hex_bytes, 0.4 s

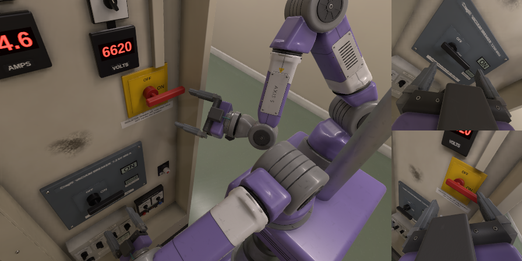R 6 418 515, -90 5 44, 33 -57 75, 94. L -192 761 327, -64 1 77, 63 -57 53, 94. Camera 1603, 5 70 71, 100 -8 0

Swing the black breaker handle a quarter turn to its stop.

done
